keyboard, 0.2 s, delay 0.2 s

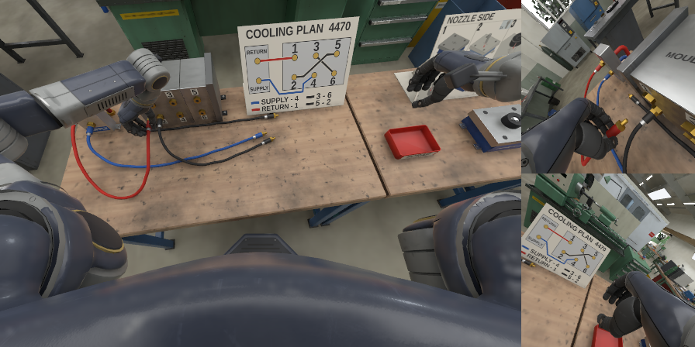R 357 336 347, 0 98 21, 1 -21 98, 26, tips 15 27 124, 21 67 125, 4 68 126, -12 68 121, -28 70 109. L -369 523 403, 1 100 -5, 100 -1 1, 11, tips 16 -33 125, 21 -61 126, 3 -58 125, -13 -55 123, -28 -55 109. Base. Head 0 66. Camera 1520, 0 91 41, 100 0 0

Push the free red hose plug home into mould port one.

L> a1 f1 x11
